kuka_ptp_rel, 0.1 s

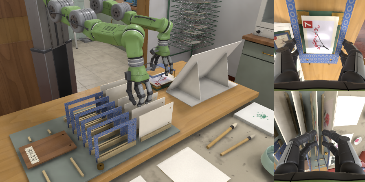R joints 21 48 24 23 29 -100 40, 691 -439 158, 18 -10 -98, 85 -49 20, 14, tips 18 -15 147, 18 15 146, -18 15 146, -18 -15 146. L joints -14 30 41 18 35 -109 19, 624 59 88, 0 1 -100, -87 50 1, 119, tips 18 68 147, 18 -68 147, -18 -67 147, -18 67 147. Torso joints 812. Base. Camera 979 -1184 651, -33 81 -49, 92 39 2

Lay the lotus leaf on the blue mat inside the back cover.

R: PTP_REL {A1 -0.09, A2 -0.32, A3 0.00, A4 0.22, A5 -0.34, A6 0.27, A7 -0.03}
L: PTP_REL {A1 0.34, A2 0.16, A3 -0.18, A4 0.01, A5 0.16, A6 0.12, A7 -0.40}
L: GRIP(104.1)
